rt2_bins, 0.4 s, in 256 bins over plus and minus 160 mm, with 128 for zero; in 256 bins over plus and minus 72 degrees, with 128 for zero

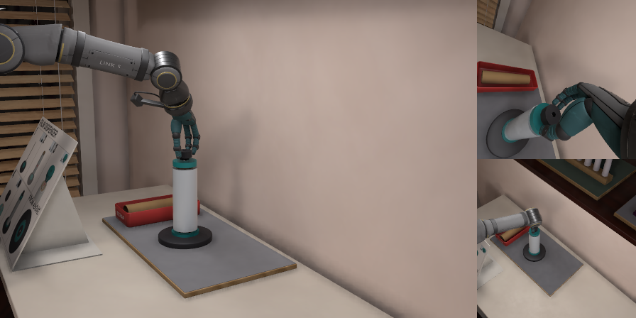R 656 -17 987, -1 -2 -100, 79 61 -2, 43, tips 13 11 104, 18 67 105, 3 67 105. Base. Camera 148 -1105 1241, 50 84 -22, 86 -51 1

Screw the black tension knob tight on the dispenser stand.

0 128 127 127 128 128 139 208 128 136 128 128 120 128 128 121 128 128 128 128
